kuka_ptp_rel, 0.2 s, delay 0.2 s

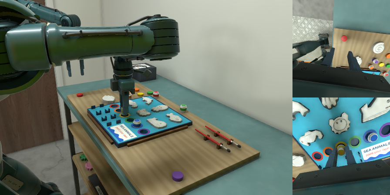R joints 92 21 -106 101 -91 74 95, 419 -44 59, 0 0 -100, -26 -96 0, 25. L joints 117 62 -122 127 95 -77 139, 356 249 135, 0 0 -100, 98 -21 0, 41. Torso joints 391. Base. Camera 3 -742 431, 55 75 -38, 81 -59 1

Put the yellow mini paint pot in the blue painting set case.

R: PTP_REL {A1 -0.43, A2 -0.04, A3 -0.30, A4 -0.17, A5 -0.45, A6 -0.38, A7 0.00}
R: GRIP(16.8)
